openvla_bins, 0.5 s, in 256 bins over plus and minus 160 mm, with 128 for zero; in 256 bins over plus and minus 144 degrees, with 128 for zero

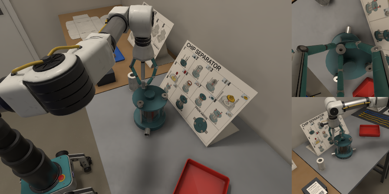R -9 -58 796, 1 70 72, 85 37 -38, 30, tips 0 -20 199, 19 11 199, -19 12 199. Base. Camera 705, -1 -70 -72

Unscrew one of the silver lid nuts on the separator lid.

128 128 128 128 127 127 11 128 139 125 115 120 123 141 120 124 128 128 128
